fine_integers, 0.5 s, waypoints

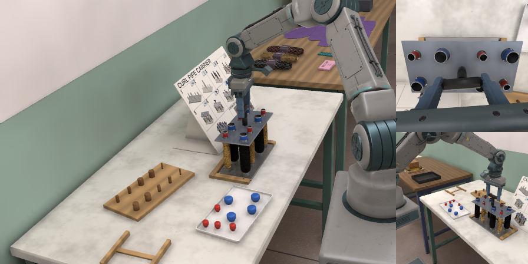R 497 -386 198, 0 0 -100, 1 100 0, 63. Base. Camera 62 1058 906, 35 -82 -46, -94 -34 -10
49658,-38617,19821,158,31388,11,6292,0,0,0

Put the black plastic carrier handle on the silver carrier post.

49761,-38580,19603,15400,27351,10,5708,3,0,-2
